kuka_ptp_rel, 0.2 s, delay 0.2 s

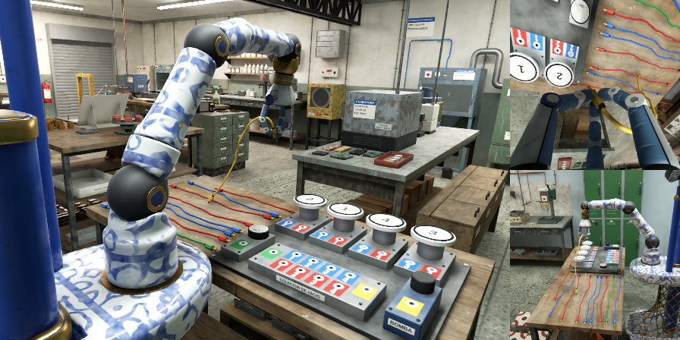R joints -6 29 -4 64 10 85 -74, 589 73 1179, 4 15 -99, 23 96 16, 10, tips 0 -13 143, 12 7 145, -11 6 145. Torso joints 570. Base. Camera -307 -591 1363, 74 61 -26, 64 -77 3

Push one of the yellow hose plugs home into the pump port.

PTP_REL {A1 6.64, A2 -3.83, A3 0.67, A4 3.15, A5 9.80, A6 -0.31, A7 -2.51}
GRIP(11.4)
SET_thumb({thumb_x 0.0, thumb_y -1.6, thumb_z 1.1})
SET_index({index_x 1.4, index_y 1.1, index_z 2.0})
SET_middle({middle_x -1.5, middle_y 1.5, middle_z 2.0})
